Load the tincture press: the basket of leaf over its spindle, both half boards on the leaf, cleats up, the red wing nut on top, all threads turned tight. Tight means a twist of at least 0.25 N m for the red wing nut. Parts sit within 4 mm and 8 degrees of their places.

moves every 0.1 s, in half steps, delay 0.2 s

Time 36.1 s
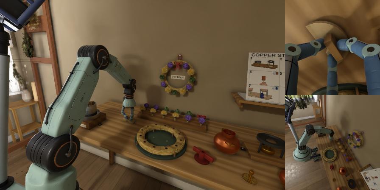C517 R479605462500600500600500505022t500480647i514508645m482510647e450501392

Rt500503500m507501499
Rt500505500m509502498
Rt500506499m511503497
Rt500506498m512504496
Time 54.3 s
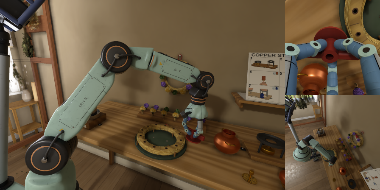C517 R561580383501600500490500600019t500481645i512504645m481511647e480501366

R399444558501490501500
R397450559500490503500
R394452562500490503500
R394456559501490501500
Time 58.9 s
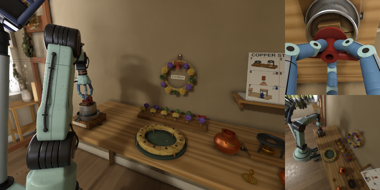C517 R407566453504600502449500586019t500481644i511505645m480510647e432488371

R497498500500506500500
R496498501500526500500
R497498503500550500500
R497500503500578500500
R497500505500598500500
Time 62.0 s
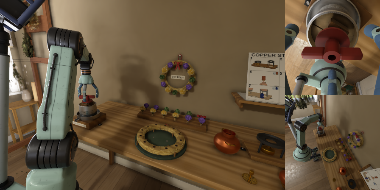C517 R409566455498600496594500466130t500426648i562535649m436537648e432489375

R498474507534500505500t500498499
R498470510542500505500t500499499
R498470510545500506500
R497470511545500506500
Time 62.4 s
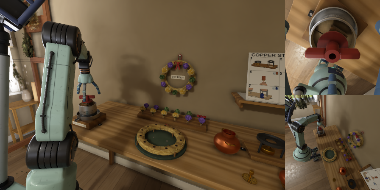C517 R408562457495599515594510467142t500419647i570541647m429541647e434487368

R497470511545500506500
R498474510539500505500
R498482507530500503500
R497490505518500503500
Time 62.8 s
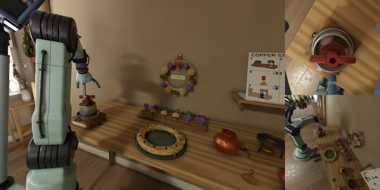C517 R407555460491588546593524473142t500418646i571541646m429541647e438484352

hold
R500498500503500500500
hold
hold
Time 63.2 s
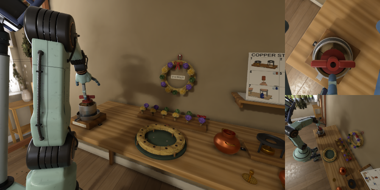C517 R407553462489582556593529476142t500418646i571541646m429541647e440484346

R496502498
R489502499
R474502504
R461500513
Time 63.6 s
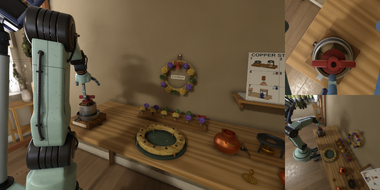C517 R406553461489582556593529476142t500418646i571541646m429541647e440484346

R458500532
R466502546
R487502557
R506502561
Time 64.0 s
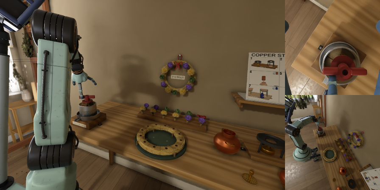C517 R399553466490582556593528476142t500418646i571541646m428542646e439484351

R530502551
R549502537m504498502
R559500515m505499502
R560500495
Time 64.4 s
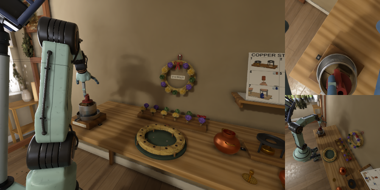C517 R401554477489582556593528475142t500418646i571541646m426541646e435485361

R551500470
R537500451
R516500440m500503499
R495500440m498504498
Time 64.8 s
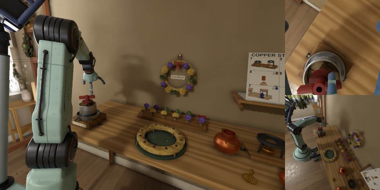C517 R413554475489582556593529476142t500418646i571541646m432538648e436485358

R470502449
R453502462m495503498
R441502485m495501498
R440500508m495500499
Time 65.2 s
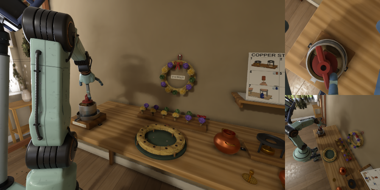C517 R410554463490582557593529476142t500418646i571541646m433542647e439483347

R449502530m495498499
R460502546m497497500
R482502558m499495501
R503502561m502495502
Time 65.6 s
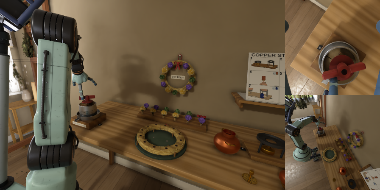C517 R399554465490582556593528476142t500418646i571541646m426545645e439484351

R530500551
R547500538m506497503
R558500518m507498503
R561502497m507499502
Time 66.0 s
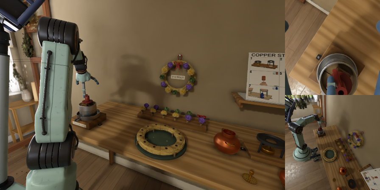C517 R401554477489582556593528475142t500418646i571541646m424540645e435485361

R554500471m505501501
R538500453m502503500
R518500442m500505499
R495502440m498505499
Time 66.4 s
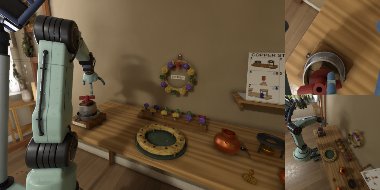C517 R413555475489582556593529476142t500418646i571541646m433537648e436485358

R472502447m496504498
R456500462m495503498
R443502484m495501498
R439502503m494500498
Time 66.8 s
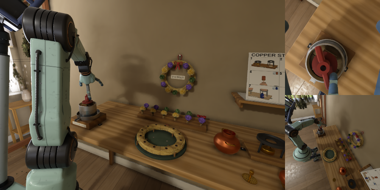C517 R411555463490582557593529476142t500418646i571541646m433542648e439484347

R445502528
R459502547m497497499
R481502557m499496501
R504500558m502495502
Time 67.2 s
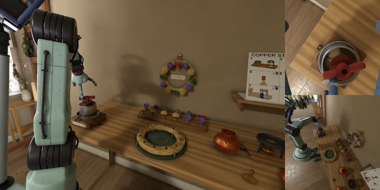C517 R399555465490582556593528476142t500418646i571541646m426545645e439484351

R528500553
R547502541m506496503
R557500519m507498503
R561500497m507499502
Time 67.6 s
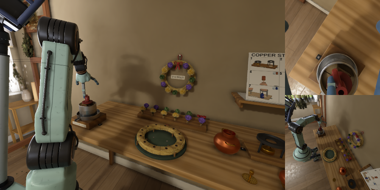C517 R401555477489582556593528475142t500418646i571541646m424540645e435485361

R553500472
R540502454m503503500
R519502443m500505499
R498502440m498505499
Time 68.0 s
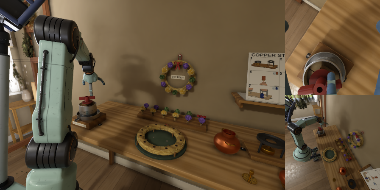C517 R413555475489582556593529476142t500418646i571541646m433536648e436485358

R475500447m496504498
R456500459m495503498
R443500481m494502498
R439502503
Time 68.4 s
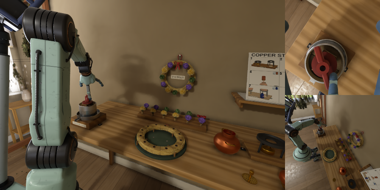C517 R411555463490582557593529476142t500418646i571541646m433542647e439484347

R446502527m495499499
R458502546m497497500
R480502558m499495501
R502502560m502495502
